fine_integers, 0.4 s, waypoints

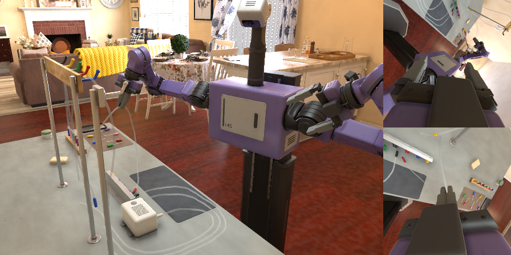R 376 -423 310, 31 -27 -91, 34 -87 37, 5. L 290 296 403, 1 -84 -54, 31 -51 80, 94. Base. Camera 1107 625 674, -70 -63 -35, -67 74 0
37583,-42299,30962,27264,5674,3586,468,28993,29558,40330,21205,3466,-1777,9400,0,0,0

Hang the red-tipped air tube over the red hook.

44413,-32975,43609,23772,10818,5120,0,28980,29561,40348,21205,3467,-1786,9400,5,3,3
